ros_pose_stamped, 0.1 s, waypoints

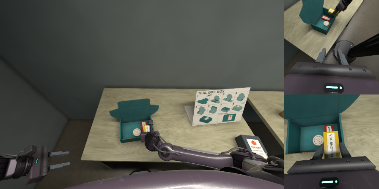R 401 -79 119, 55 0 -84, 0 -100 0, 50. L 258 320 300, 22 -60 -77, -93 -37 3, 38. Base. Camera 129 -7 862, 64 -7 -77, -11 -99 0
right_pose: {position: {x: 0.4009, y: -0.0794, z: 0.1188}, orientation: {x: -0.959, y: -0.002, z: -0.285, w: 0.000}}
right_gripper: {position: 0.0504}
left_pose: {position: {x: 0.2581, y: 0.3199, z: 0.3003}, orientation: {x: 0.780, y: -0.526, z: 0.273, w: 0.201}}
left_gripper: {position: 0.0378}
base: {forward: 0.0000, left: 0.0000, turn_left: 0.000}

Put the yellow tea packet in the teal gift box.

right_pose: {position: {x: 0.4248, y: -0.0306, z: 0.1200}, orientation: {x: -0.959, y: 0.008, z: -0.282, w: -0.001}}
right_gripper: {position: 0.0486}
left_pose: {position: {x: 0.2583, y: 0.3201, z: 0.3001}, orientation: {x: 0.782, y: -0.525, z: 0.270, w: 0.200}}
base: {forward: -0.0001, left: 0.0001, turn_left: 0.000}
